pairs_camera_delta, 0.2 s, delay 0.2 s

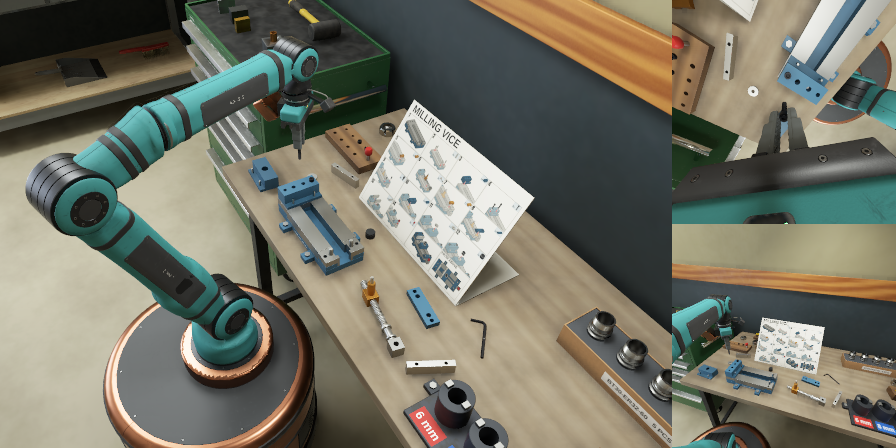R -92 -205 1403, -1 71 70, -27 68 -69, 11. Camera 1842, 1 -72 -70

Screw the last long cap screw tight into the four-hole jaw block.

position x=-37 y=+64 z=-26 rotation rx=-0.2 ry=-20.8 rz=-20.3 grip=-11
